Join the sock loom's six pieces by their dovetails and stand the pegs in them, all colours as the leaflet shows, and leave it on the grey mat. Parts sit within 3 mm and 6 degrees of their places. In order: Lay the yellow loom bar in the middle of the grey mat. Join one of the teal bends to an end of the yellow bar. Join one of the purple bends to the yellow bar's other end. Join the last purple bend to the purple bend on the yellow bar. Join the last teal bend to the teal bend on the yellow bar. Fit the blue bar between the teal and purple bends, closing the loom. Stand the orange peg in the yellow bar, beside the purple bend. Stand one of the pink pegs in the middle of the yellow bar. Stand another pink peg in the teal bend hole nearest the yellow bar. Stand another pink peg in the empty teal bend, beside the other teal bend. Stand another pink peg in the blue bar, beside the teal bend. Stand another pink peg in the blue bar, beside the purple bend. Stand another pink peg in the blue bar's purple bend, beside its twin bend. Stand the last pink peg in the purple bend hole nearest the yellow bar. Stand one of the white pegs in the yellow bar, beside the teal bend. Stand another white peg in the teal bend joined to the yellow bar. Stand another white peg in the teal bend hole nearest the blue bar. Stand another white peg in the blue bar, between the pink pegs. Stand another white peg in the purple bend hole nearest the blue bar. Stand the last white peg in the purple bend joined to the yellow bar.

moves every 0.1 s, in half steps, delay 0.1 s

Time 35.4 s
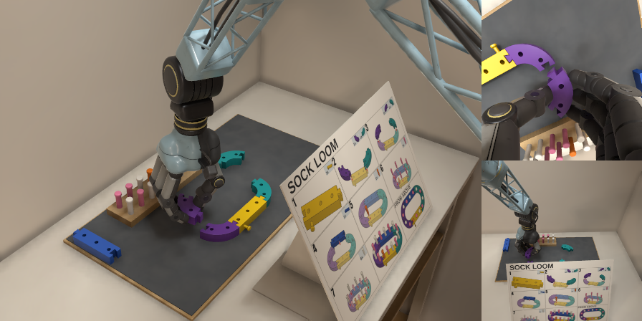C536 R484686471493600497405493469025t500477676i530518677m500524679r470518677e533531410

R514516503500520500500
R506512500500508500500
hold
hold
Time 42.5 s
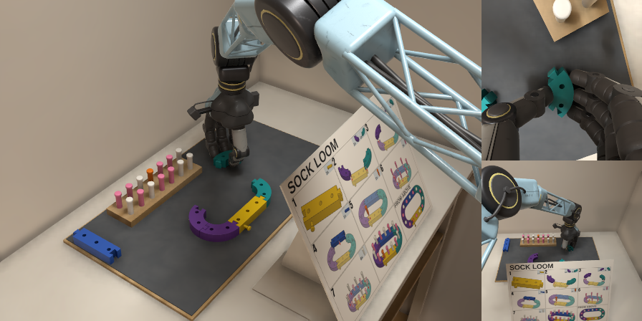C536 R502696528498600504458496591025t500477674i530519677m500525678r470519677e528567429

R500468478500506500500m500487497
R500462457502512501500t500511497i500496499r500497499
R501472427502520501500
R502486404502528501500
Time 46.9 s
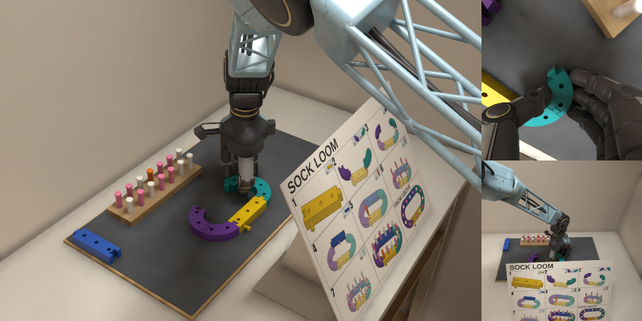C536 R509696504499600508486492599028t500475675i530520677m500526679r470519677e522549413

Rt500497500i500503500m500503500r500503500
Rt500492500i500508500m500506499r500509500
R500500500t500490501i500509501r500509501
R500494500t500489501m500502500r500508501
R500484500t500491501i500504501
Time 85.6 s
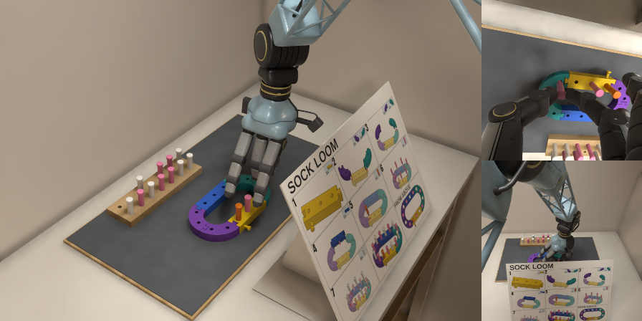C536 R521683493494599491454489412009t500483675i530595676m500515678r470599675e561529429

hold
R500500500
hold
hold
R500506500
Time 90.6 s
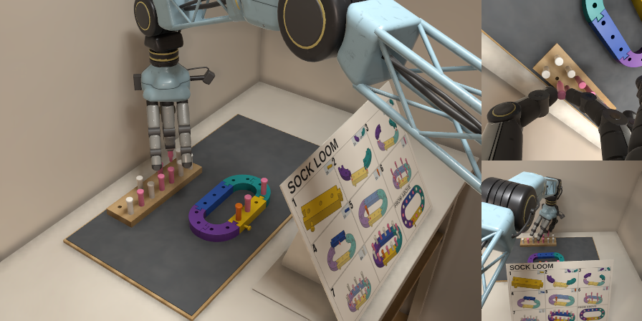C536 R471673513501599488509488401009t500483675i530608669m500515677r470607671e539563436

R590464484497562501500i500492505r500501499
R606492482497572501500i500492504e552400482
R620516479498580499500e549412479
R621540477498580499500e543434485
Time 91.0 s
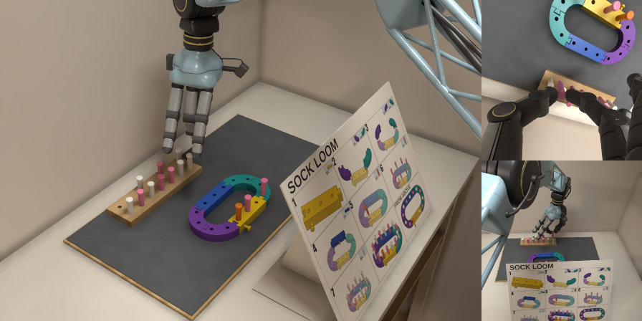C536 R490668510495599488465487407009t500483675i530599675m500515677r470602674e550541432

R611560482498574499500i500497501e535460494
R583558486500556500500e522480500
R551542490500534500500e512494503
R521518495500514500500
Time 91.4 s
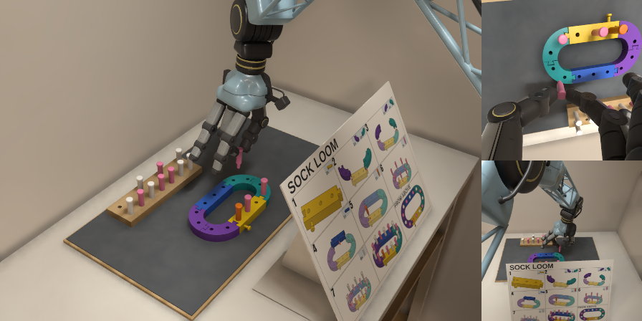C536 R510678506490599491427487433009t500483675i530595676m500515677r470603674e555536431

R507506498
hold
hold
hold
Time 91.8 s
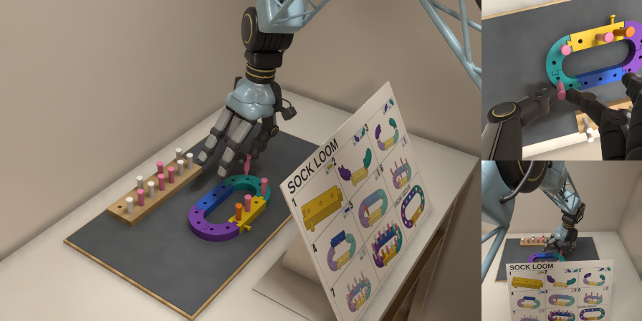C536 R512680506490599492424487436009t500483675i530595676m500515677r470603674e556536432

R503504497503500497500
R507506494506500496500
R505508493
R503508497
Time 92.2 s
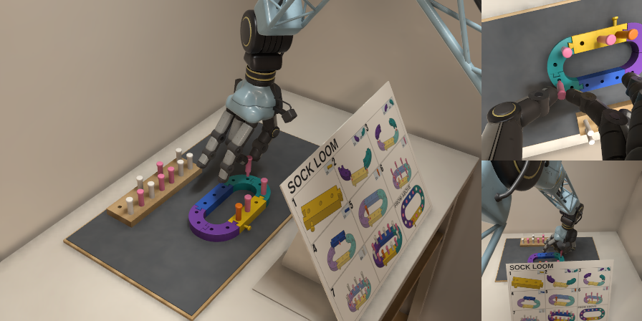C536 R512681505491599494424490436009t500483675i530595676m500515677r470603673e554535430

R500510500
R497508501
R497508501
R499510502
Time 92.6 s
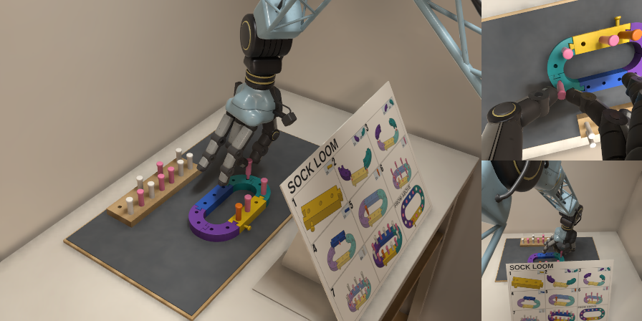C536 R512683505492599494424490436009t500483675i530595676m500515677r470603674e554536431

hold
hold
hold
R501508498
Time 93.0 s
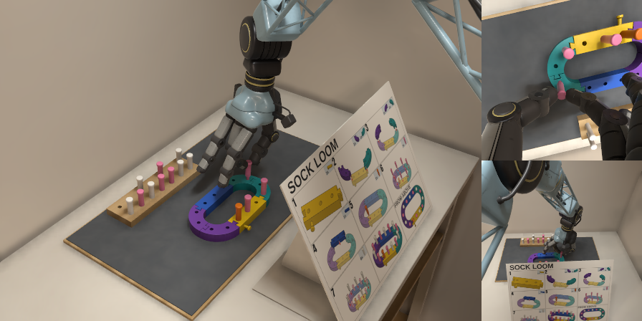C536 R512683505492599494424490436009t500483675i530595676m500515677r470603673e554537431

R501514498t500508497m500489496r500504498
R501514498t500503499m500496499r500501499
R500508500t500499500m500501500r500499500
Rr500499501
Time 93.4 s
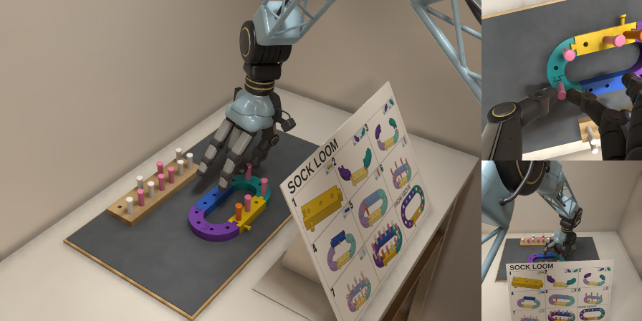C536 R512686505492599494424490436011t500482675i530595676m500516677r470603673e554538432

Rt500499500
Rt500499500m500501500
Rt500497500i500504498m500502500r500501499
R500492500t500497500m500502500r500502499
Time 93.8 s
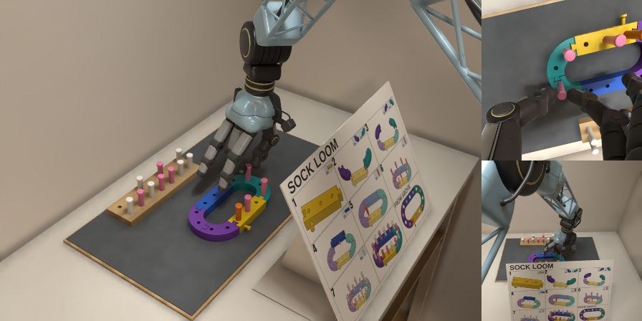C536 R512686505492599494424490436014t500480675i530595676m500518677r470603673e554538432

R498482499
R491466501i500513493m500502500r500510493
R478460500t500499500i500519489r500510493
R450468502i500519488m500502501r500515489
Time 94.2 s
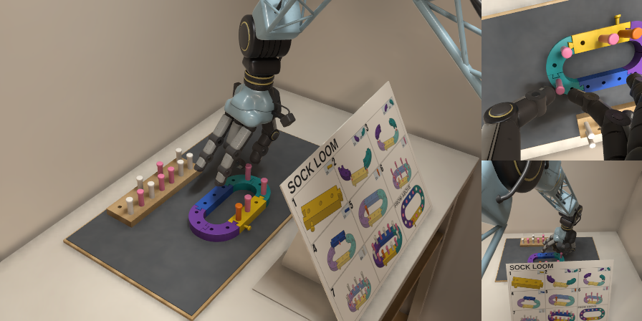C536 R510680505491599494424490436018t500478675i530607670m500520677r470609669e554535430

R419484502i500514490
R391496504497500501500i500510492
R378500503t500499500r500505496e439556497
R374500504497500501500r500505496e436564494
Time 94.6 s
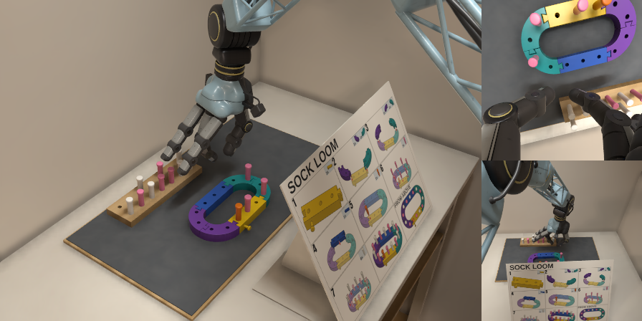C536 R491678506491599493424489436020t500478675i530623659m500521678r470620661e544542429

R374502502499500502500i500502498r500504496
R387504503r500503497
R406506504499500502500r500503497
R438512503r500505496
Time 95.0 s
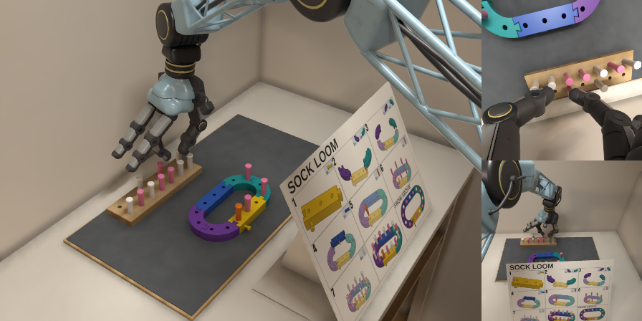C536 R468679507491599492424488436021t500477675i530624657m500521678r470621660e533557428

R469518503
R489514500501500503500r500503497
hold
hold
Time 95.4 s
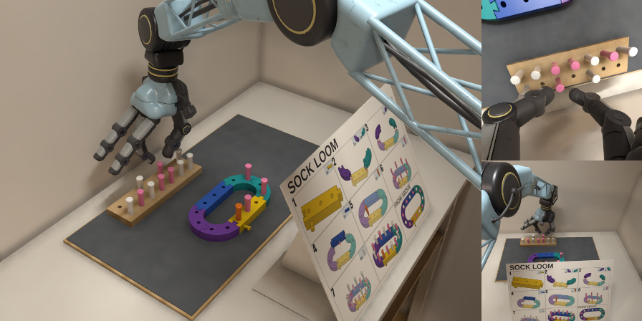C536 R463681507490599492424487436021t500477675i530625657m500521678r470625657e532561429

hold
R502508501
R502516501
R503522499
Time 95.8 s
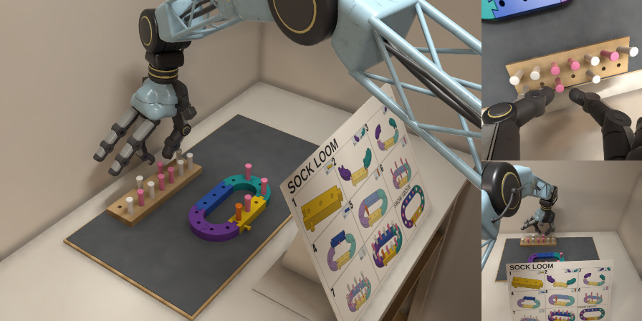C536 R464683507490599492424487436021t500477675i530625657m500521678r470625657e532562429

R501520498t500501501m500498500
R500518500t500504501m500495500
R499512502t500504500m500495500
R500506500t500505500m500495500
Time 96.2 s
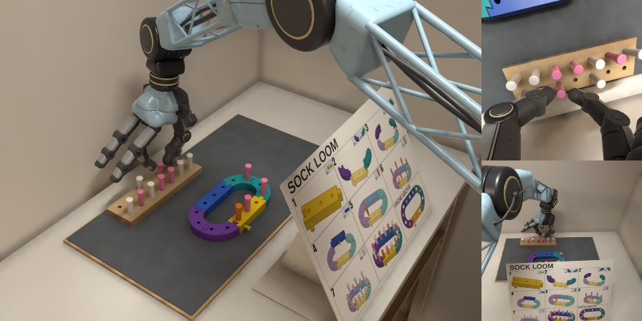C536 R464687507490599492424487436015t500479676i530625657m500518678r470625657e531564430

Rt500504499i500499501m500495499r500499501
Rt500507498i500494505m500489496r500494505
Rt500511496i500493506m500484493r500493506
R500494500t500509496i500492506m500486494r500493506
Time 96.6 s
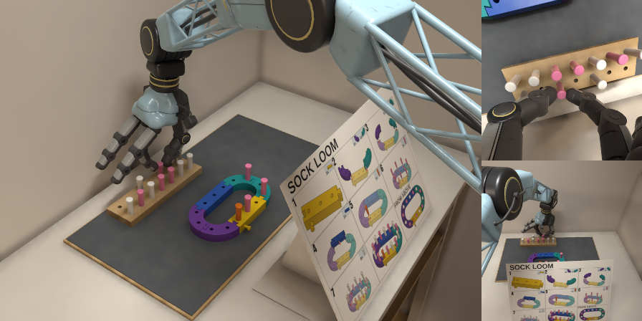C536 R464687507490599492424487436010t500482676i530620660m500515678r470621660e531564430

R500484500i500492506r500492506
R500462500t500508497i500492506m500489496r500492506
R504442500500504500500i500492505r500492506
R514424497500514500500i500492505r500492505
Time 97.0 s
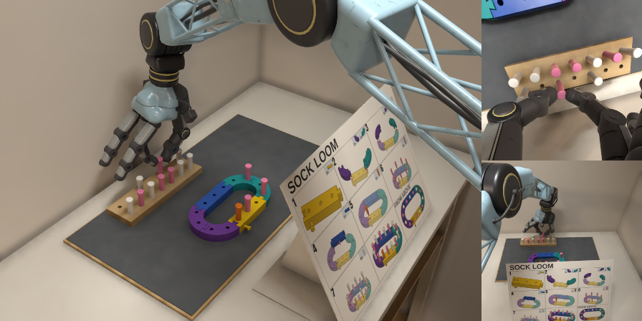C536 R464680507490599492424487437009t500482676i530611667m500515678r470612667e532559429

R529420492500528500500i500492505r500492505
R548434487500550500500i500492505r500492505e517412464
R567456483498570499500i500492505r500492505e517412457
R580480478498584499500i500491504e512418453
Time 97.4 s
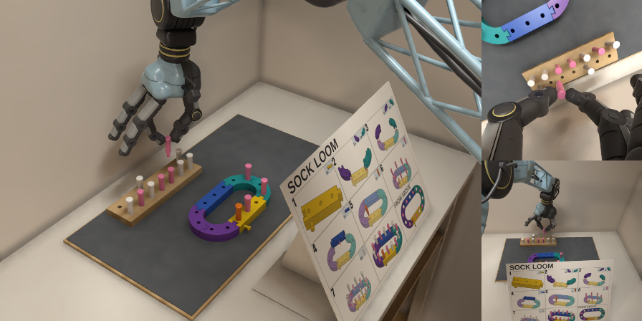C536 R473667504488599496407487464009t500482676i530602673m500515678r470603673e536542422

R586496478498588499500e510430454
R584518478500588500500e500450457
R582538479500586500500e492470465
R573556479498578499500e484490476
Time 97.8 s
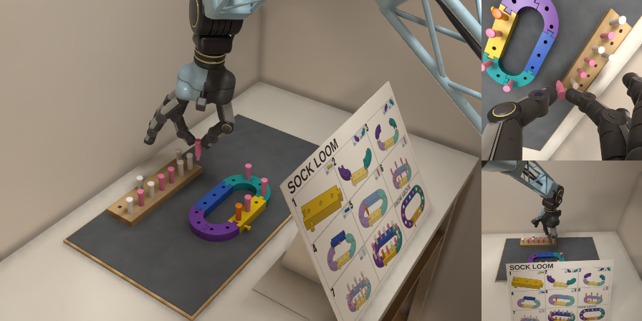C536 R490670500487599504404486526009t500482676i530595676m500515678r470599675e537531414

R562560484498566499500
R540548490501542498500
R521528495501522498500
R507508498
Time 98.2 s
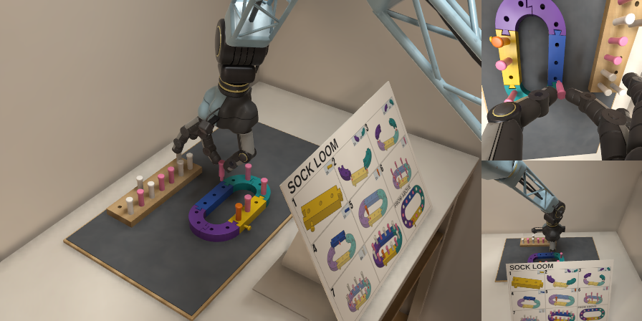C536 R499680498489599507418487556009t500482676i530595676m500515678r470599675e534532412

hold
hold
hold
hold
R500506496
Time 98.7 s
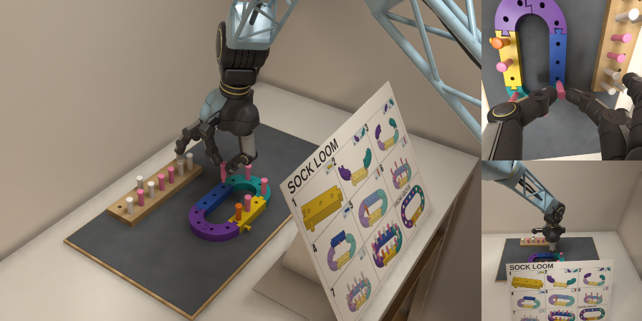C536 R499680498489599507419487557009t500482676i530595676m500515678r470599675e534532412

R498512493
R498514495
R500512500
R501510503
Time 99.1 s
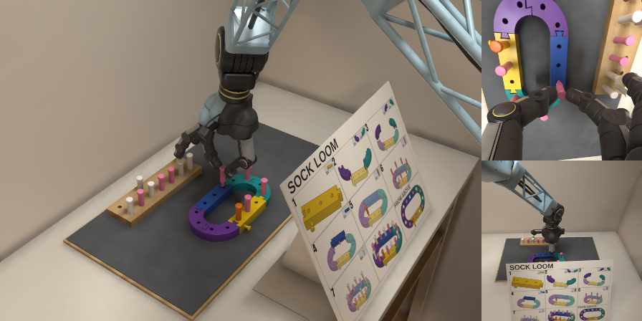C536 R499682497489599507418487556009t500482676i530595676m500515678r470599675e533533413

R503510503
R501508503
hold
hold
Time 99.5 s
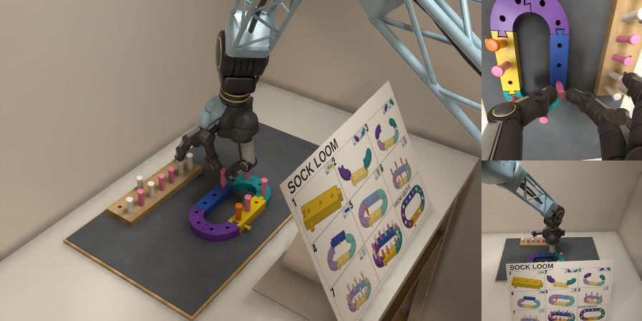C536 R499684498489599507418487556009t500482676i530595676m500515678r470599675e533534414

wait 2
R501506498
R501512498t500505498i500499501m500492497
R501514498t500502499i500500501m500497499
R500508500t500499500i500500499m500501500
